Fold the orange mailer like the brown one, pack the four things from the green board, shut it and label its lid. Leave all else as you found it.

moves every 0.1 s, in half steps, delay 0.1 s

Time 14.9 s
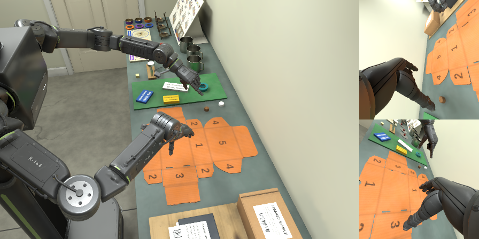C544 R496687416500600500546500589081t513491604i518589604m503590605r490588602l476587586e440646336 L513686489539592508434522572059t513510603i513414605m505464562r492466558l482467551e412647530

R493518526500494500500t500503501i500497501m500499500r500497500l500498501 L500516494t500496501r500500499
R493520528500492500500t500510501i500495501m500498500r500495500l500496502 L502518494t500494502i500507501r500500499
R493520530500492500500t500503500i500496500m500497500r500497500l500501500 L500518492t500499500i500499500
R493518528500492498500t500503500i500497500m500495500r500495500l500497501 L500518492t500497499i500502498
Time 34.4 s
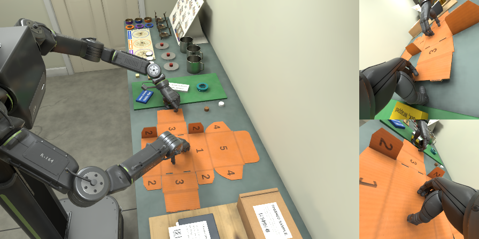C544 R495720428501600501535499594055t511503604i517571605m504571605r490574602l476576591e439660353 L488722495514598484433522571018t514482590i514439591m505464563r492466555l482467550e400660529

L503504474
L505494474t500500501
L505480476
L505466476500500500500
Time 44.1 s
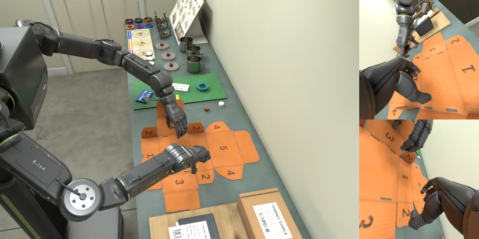C544 R517707407529596503544484589030t513510592i513568592m506536562r492534556l482533550e437655340 L492704444500600499443501582057t513495605i517424606m503427605r490426602l477428592e423653512

R531506473501506486500t500505500i500495500 Lt499500500i500501500m500500501
R531516469501506486500 Lm500499500
R528534465501506486500t501504500i501495500 Lm500499500
R522560463
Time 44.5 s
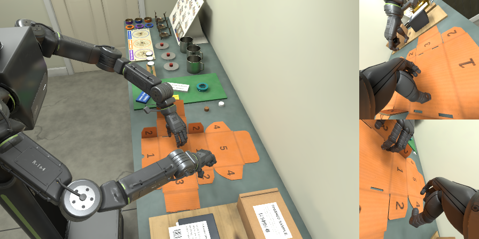C544 R522708402536593503545480587023t513514591i513564592m505536563r492534556l482533550e437656340 L492713443500600499443500582055t513494605i518426606m503427606r490426602l477428592e422657508

R514572463
R505558476t500501500
Rt500501500 L498498500
R498510496500500498500t500499500
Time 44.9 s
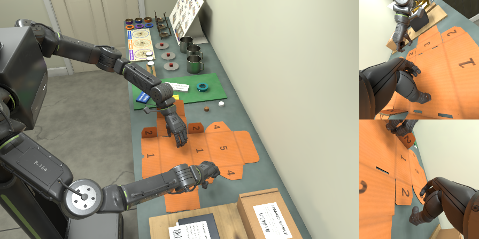C544 R526718397540592503546478586019t514517591i514560592m505536563r492534556l482533550e436659344 L492714443500600499443500582055t512494605i517426606m503426605r490426602l477428592e422657508

Rt500500499
Rt500501500
hold
hold
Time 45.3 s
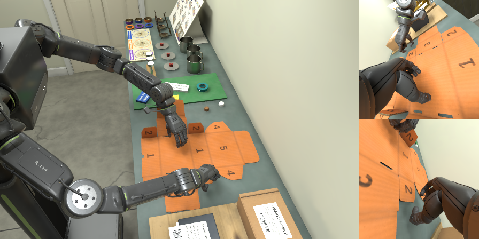C544 R526719396540591503546477586018t514518591i514560592m505536563r492534556l482533550e435660344 L492714442500600499443500582055t512494605i517426606m503426605r490426602l477428592e422657508

hold
hold
R496496502
L498498502
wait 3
R496514504 L495514516
R496530510 L493528528
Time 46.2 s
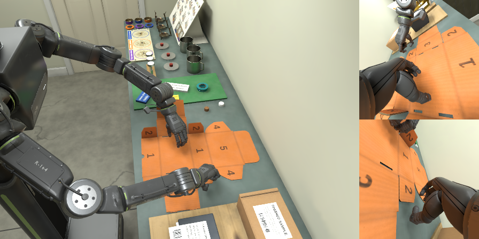C544 R526719396540591503546477586018t514518591i514560592m505536563r492534556l482533550e435660344 L492714443500600499443500582055t512494605i517426606m503426605r490426602l477428592e422657508

R495530518 L493530528
R495518528
R493506532 L496508508
R492504536
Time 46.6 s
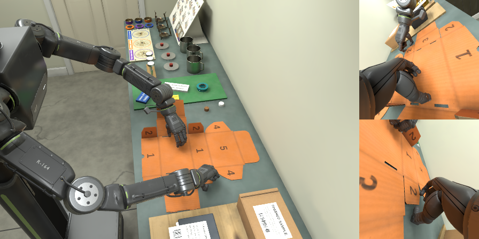C544 R526723399540591503546477586017t512518590i514560592m505536563r492534556l482533550e436662347 L491717446500600499443501582055t512494605i517426606m503426605r490426602l477428592e421659509

R492502538t503500501e511498518
R492502540t504499501 Le504494500
R492502538
R492502536t505499501 L498500502
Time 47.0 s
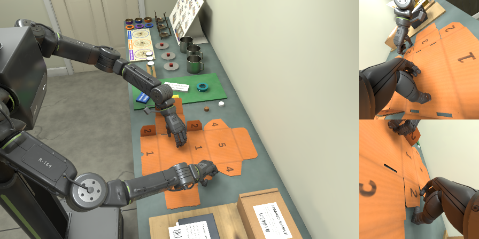C544 R525723404540592502546478586017t511519590i514560592m505536563r492534556l482533550e437661350 L491718446500600499443500582055t512494605i517426606m503426605r490426602l477428592e421659509

R493502528 L500508502
Rt506499502 L500520500
L500528500
L498532500
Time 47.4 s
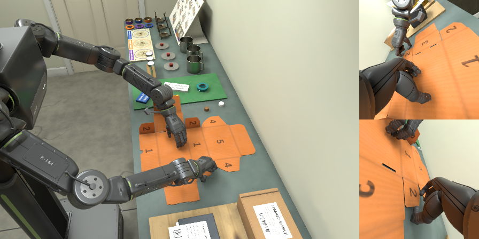C544 R525723408540592502546478586017t513518590i514560592m505536563r492534556l482533550e438661352 L492720447500600499443500582055t512494605i517426606m503426605r490426602l477428592e421658509

R494504504
Rt505499501 L496526502
hold
Lt501498501
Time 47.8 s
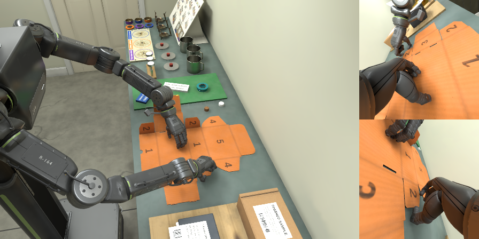C544 R524722408541591502545477586018t513518591i514560592m505536563r492534556l482533550e438661352 L492720446500600499443501582056t512496604i517427605m503428605r490426602l477428592e421659508

Rt506500500 Li501499500
Lt501497501m500497501
Lt501496500
L494526504500500500500
Rt506500500 Lm500496501
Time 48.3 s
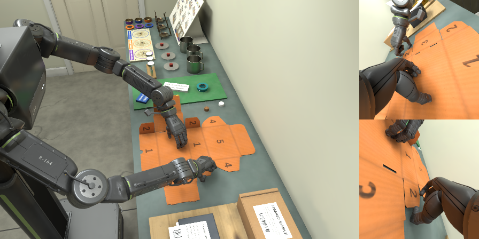C544 R524722408541591502545478586018t513517591i514560592m505536563r492534556l482533550e438661352 L492720446500600499443501582056t512496604i518428605m503428605r490426602l477427592e421659507

Lt501495500
Li500498500
Rt507501500 Lm500496501
Lt501494501m500496502
Lm500496502
Lm500495502
R498506508500498500500 Lt501494501
R497506512500494500500 Lt501493501
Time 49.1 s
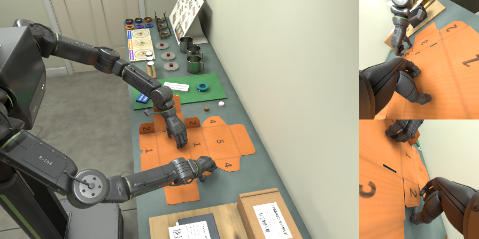C544 R524722408541591502545478586018t514518591i514560592m505536563r492534556l482533550e438661352 L492720446501600500443501582056t513496604i518427605m504428605r490426602l477427592e421659507

R497496516500492502500
R497482518
R497466522t507502499 Lm500494502
R495452526502500500500 Lt501496500i500500501m500495501
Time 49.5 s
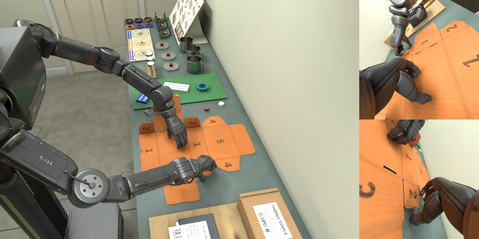C544 R524721409540592503542478588021t514515592i514560592m505536563r492534556l482533550e438661353 L492720446500600500443500582056t513497605i518426605m504429605r490426602l477426592e421659507

R494450534t507505497 Lt500494500i500503500m500499501
R492452544t507506497 Lt500490500i500506500m500501500
R491460556t507507496 Lt501486500i500508500m500502500
R489470567t507507497 Lt500487500i500504500m500499500
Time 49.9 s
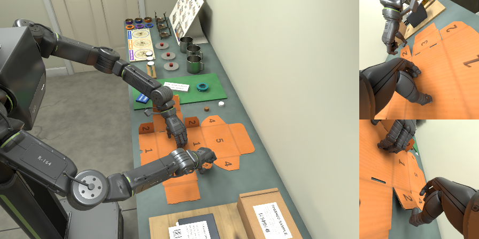C544 R523714413540592504542478588019t515516591i514560592m505536563r492534556l482533550e439659350 L492720446501600499442501582055t513498604i517429605m503431605r490426602l477426592e421659508

R489484573t498501500 Lt500490500i500503500
R488498579t495498501 Lt500493500i500502500m500499500
R488514579 Lt500494500
R489528577t497498501 Lt500495501i500501501m500498501
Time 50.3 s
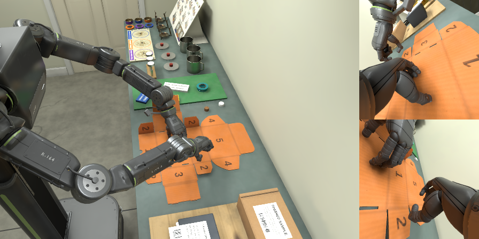C544 R521711424540592504542478588016t516519590i514560592m505536563r492534556l482533550e440659355 L492720446500600499442501582056t513497604i517428605m503430604r490426602l477426592e421659507

R491544566
R492558552 Lt500496501
R494552534 Li501500500
R497536520 Lt500494500i501501500
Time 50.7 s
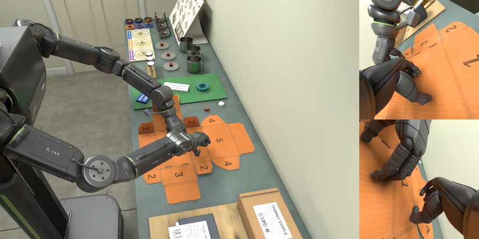C544 R520718434540592504542478588018t514518591i514560592m505536563r492534556l482533550e440662364 L492720446500600499442501582056t513497605i517428605m503429605r490426602l477426592e421659507

R500492506 Lt500491500i500502500m500499500
R502450494e509486472 Lt500492500
R505412482e514474447 Lt499493500i500501500
R507392472 Lt499495500
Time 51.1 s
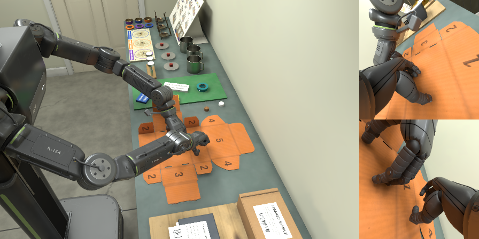C544 R520716435540592504542477588018t514518591i514560592m505536563r492534556l482533550e440662366 L492720446500600499442501582056t513497604i517428605m504429604r490426602l477426592e421659507

R505410476
R503442484 Lt500496501i500500501m500498501
hold
hold
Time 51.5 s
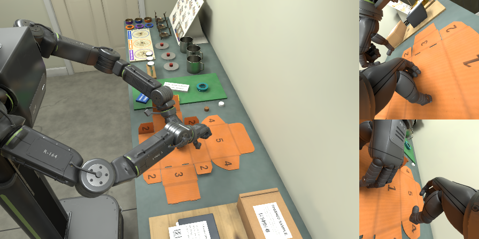C544 R520703432540592504543477588018t514518591i514560592m505536563r492534556l482533550e442658358 L492720446500600499442501582056t513498604i517428605m503430605r490426602l477426592e421659508

Lt500497500
Lt500495500i501500500
Lt500493500i501501500m500499500
Lt500494500
Lt499495500
R504504498 Lt499496500i501500500
R504506498 Lm500498501
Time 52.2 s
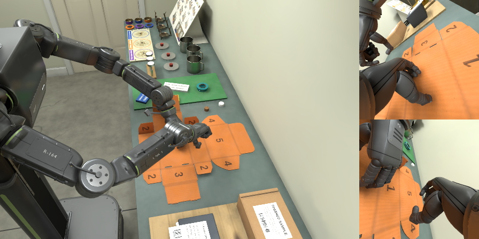C544 R520703432540592504543477588018t514518591i514560592m505536563r492534556l482533550e442658358 L492720446500600499442501582056t513497604i517428605m504429605r490426602l477426592e421659508

Lt499497501
hold
R502502500
hold
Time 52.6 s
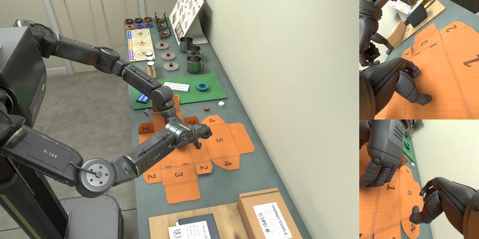C544 R521703432540592504542477588018t514518591i514560592m505536563r492534556l482533550e442658358 L492720446500600499442501582056t513498604i517428605m504429604r490426602l477426592e421659508

Li500499500
hold
R505504476
R511506441500498500500
R518510409
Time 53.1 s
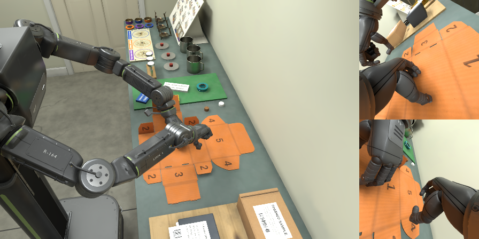C544 R521703430540592504543477588018t514518591i514560592m505536563r492534556l482533550e442658358 L492720446500600500442500582056t513498604i517428605m504429604r490426602l477426592e421659507

R521512391 Lt499496500i500500501
R521524391500498500500
R519542397
R515568423500498500500
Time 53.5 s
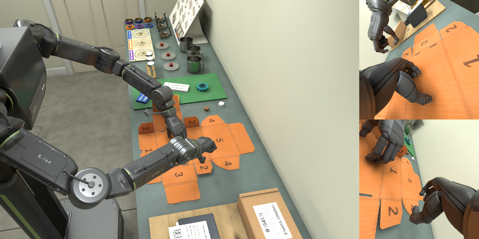C544 R524706414540592505541477588018t514518591i514560592m505536563r492534556l482533550e441656349 L492720446500600499442501582056t513498604i517428605m504429605r490426602l477426592e421659508

R510590452
R503594484 Lt500497500
R500582502
R499558514
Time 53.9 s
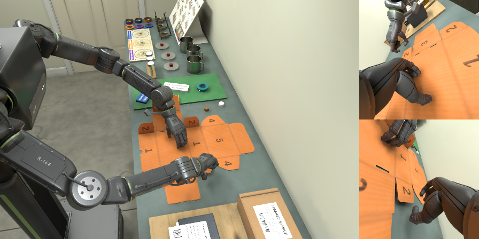C544 R525718407540592505541477588018t514518591i514560592m505536563r492534556l482533550e438659350 L492720446501600499442501582056t513498604i517428605m504429605r490426602l477426592e421659508

R497534518
R497514520 Li500499500
R497508520
R499498520
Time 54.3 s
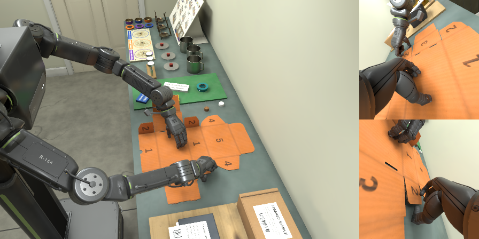C544 R525723409540591505541477588017t511519590i514560592m505536563r492534556l482533550e438662355 L492720446501600499442501582056t513497604i517428605m503429605r490426602l477426592e421659508

R499484520t504499501
R497468520
R497454524t505500500e509476480
R495450530
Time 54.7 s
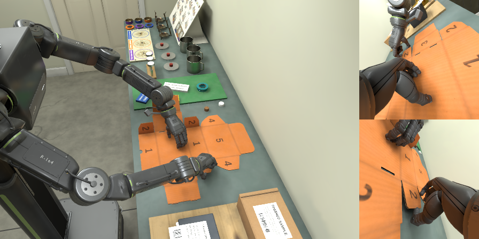C544 R525720411540592505541478589019t511516591i514560592m505536563r492534556l482533550e439661354 L492720446501600499443501582056t513498604i517428605m504430605r490426602l477426592e421659508

R494452536t506502499
R492460546t506503499
R489468561
R489480571
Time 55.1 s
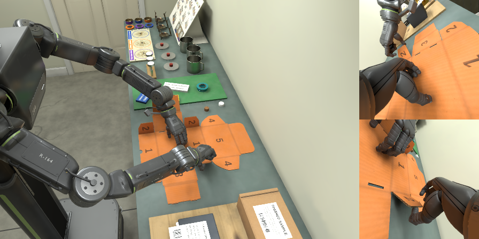C544 R524713416540592505540477589019t516517591i514560592m505536563r492534556l482533550e440658352 L492720446501600499442501582056t513498604i517428605m504429605r490426602l477426592e421659508

R486496579t502503499
R486514581t501502499
R488528579t500502499
R489544569t499501500
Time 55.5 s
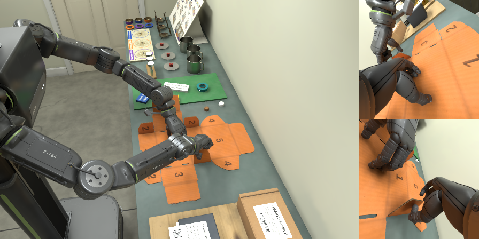C544 R521713428540592505541478589017t517519590i514560592m505536563r492534556l482533550e441659357 L492720446501600499442501582056t513497604i517428605m504429605r490426602l477426592e421659508

R490556554
R494552536t499500500
R497538520t499500500
R500498506
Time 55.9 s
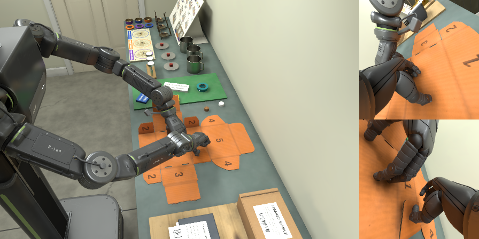C544 R520720436540592505541477589016t515519590i514560592m505536563r492534556l482533550e441661367 L492720446500600499443501582056t513497604i517428605m504429605r490426602l477426592e421659508

R502458496t499499501
R505420484
R507392474t500499501
R505406474
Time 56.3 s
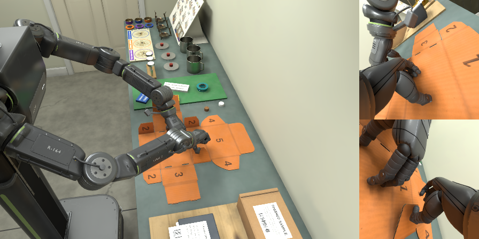C544 R520713436540592505541478589017t514518590i514560592m505536563r492534556l482533550e441661366 L492720446500600499443501582056t513497604i517428605m504429605r490426602l477426592e421659508

R503438482
hold
hold
hold
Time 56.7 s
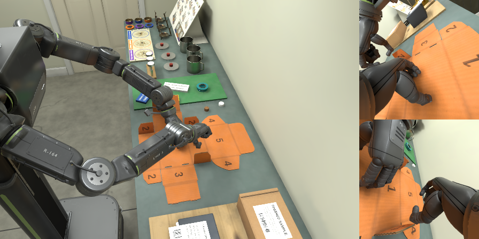C544 R521703433540591505541477588017t514518591i514560592m505536563r492534556l482533550e442658359 L492720446501600499443501582056t513497604i517428605m504429605r490426602l477426592e421659508

hold
hold
hold
R496502494500498502500
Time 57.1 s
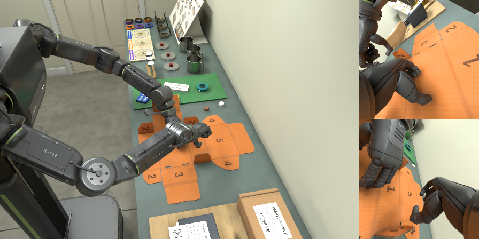C544 R521703433540591505541477588017t514518591i514560592m505536563r492534556l482533550e442657359 L492720446501600499443501582056t513497604i517428605m504429605r490426602l477426592e421659508

R469504473502494508500
R437506447505486514500e478494417
R410506424507482520500
R396508413507478524500
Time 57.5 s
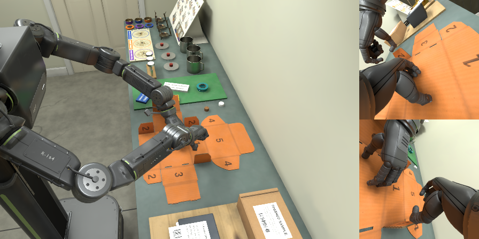C544 R515704428536593507538478590017t514518591i514560592m505536563r492534556l482533550e441658354 L492720446500600499443501582056t513497604i517428605m504429605r490426602l477426592e421659508

R392508409507478526500
R390508411507476526500
R390508411509476526500
R390510411509476526500
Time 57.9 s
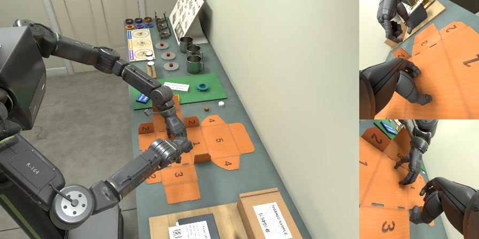C544 R498705415524596514530479593017t514518591i514560592m505536563r492534556l482533550e434656336 L492720446501600499443501582056t513497604i517428605m504429605r490426602l477426592e421659508

R392518413509478526500
R398534421507478526500
R423568441505484520500
R452596466
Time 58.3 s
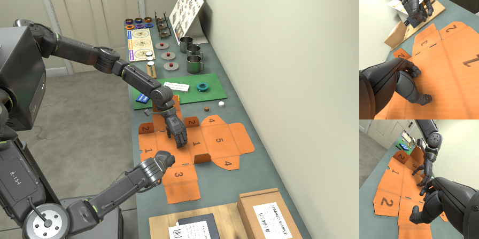C544 R481708402510597521522478595017t514518591i514560592m505536563r492534556l482533550e424653322 L492720446501600499443501582056t513497604i517428605m504429605r490426602l477426592e421659508

R475600489502494508500
R490582502
R494552510
R497528516500500500500
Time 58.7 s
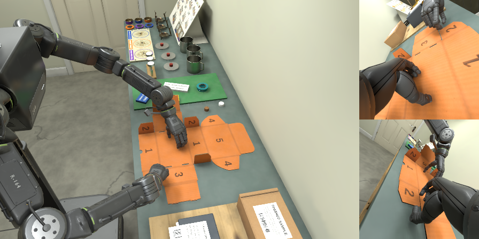C544 R477722400504597522519477595017t514518591i514560592m505536563r492534556l482533550e420659323 L492720446501600499442501582056t513497604i517428605m504429605r490426602l477426592e421659508

R497510518
R497506522e508500506
R497494520t501499501
R497480518t501499501
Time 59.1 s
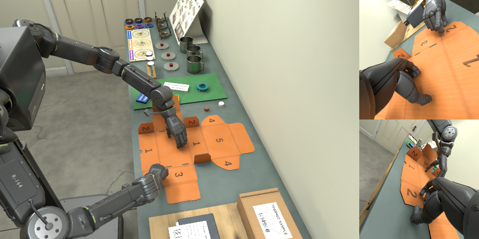C544 R476723402505597522520478596018t513518590i514560592m505536563r492534556l482533550e420660325 L492720446501600499442501582056t513497604i517428605m503429605r490426602l477426592e421659507

R497464522
R497452528
R494448536t503503498
R494452544
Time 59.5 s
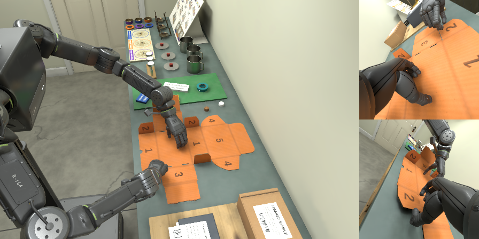C544 R476718404505597522519478596022t512514593i514560592m505536563r492534556l482533550e421658323 L492720446501600499442501582056t512498604i517429605m503430605r490426602l477426592e421659508

R491462556t503506497
R489472569
R486492583t503507498
R484512593
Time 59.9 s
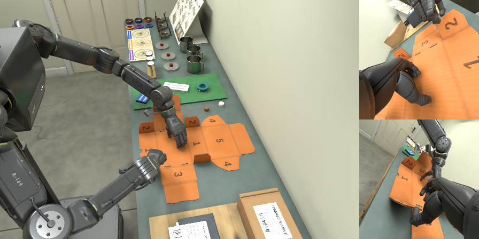C544 R474710410505598522519478596019t513517589i514560592m505536563r492534556l482533550e424656324 L492720446501600499442501582056t511498604i516429605m503429605r490426602l477426592e421659508

R484534593t502503501
R488550583t501497504
R491550566t500498503
R490556548t500498502
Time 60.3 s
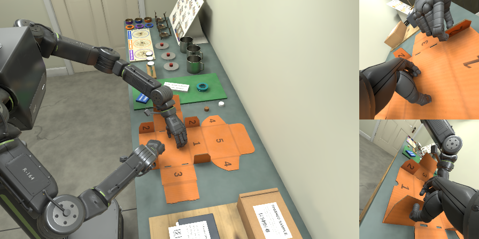C544 R472715424504598522519478596014t516521589i514560592m505536563r492534556l482533550e427660332 L492720447501600499443501582056t512497604i517428605m504428605r490426602l477426592e421659508

R493548532t499498501
R499528518t499498501
R500486504t499498501e506488496
R502444492t499498501
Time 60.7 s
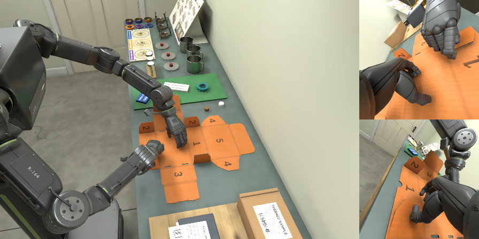C544 R471721429505597522520477595016t515519590i514560592m505536563r492534556l482533550e427665337 L492720446501600499443501582056t512497604i517428605m504428605r490426602l477426592e421659508

R505408482t499498500
R507392474
R505416478
R503450486
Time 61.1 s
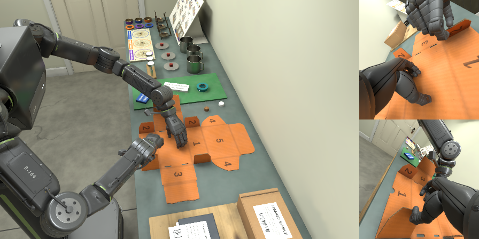C544 R472708426505597522520477595018t514517591i514560592m505536563r492534556l482533550e429659333 L492720446501600499443501582056t512497604i517428605m504429605r490426602l477426592e421659508

Rt500501500
hold
hold
hold
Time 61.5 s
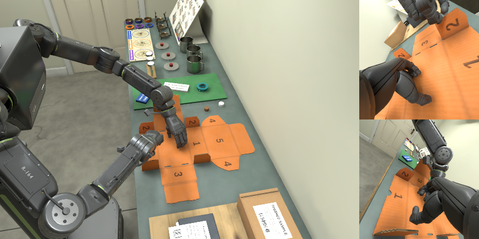C544 R472703425505597522520477595018t514518591i514560592m505536563r492534556l482533550e429657331 L492720446501600499443501582056t512498604i517428605m504429605r490426602l477426592e421659508

hold
hold
R527500467500506500500
R549500436498512500500
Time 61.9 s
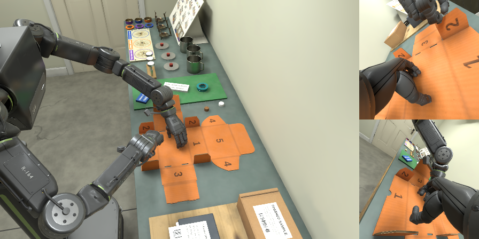C544 R472703425505597522520477595018t514518591i514560592m505536563r492534556l482533550e429656331 L492720446501600499443501582056t512498604i517428605m504429605r490426602l477426592e421659508

R570498407498516500500
R577498396498518500500
R581498392500518500500
R581498392500520500500
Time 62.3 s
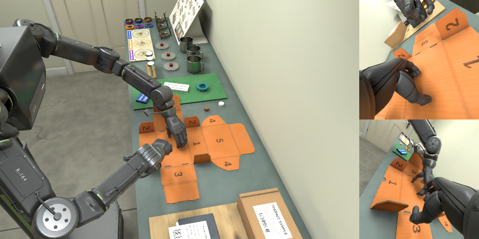C544 R482703412506598521527478594018t514518591i514560592m505536563r492534556l482533550e427654326 L492720446501600499443501582056t512498604i517428605m504429605r490426602l477426592e421659508

R581498392498520500500
R581500392498520500500
R579506392498518500500
R573518397498516500500
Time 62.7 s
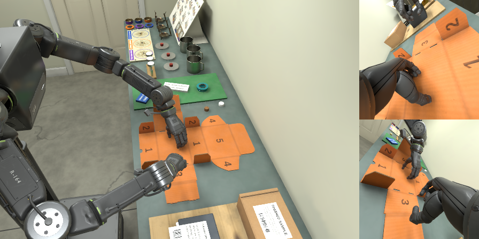C544 R494703395508598520537478590018t514518591i514560592m505536563r492534556l482533550e426651323 L492720446501600499443501582056t512498604i517428605m504429605r490426602l477426592e421659508

R558548411498514500500e504510510
R541578430e505524522
R524594459
R511594479
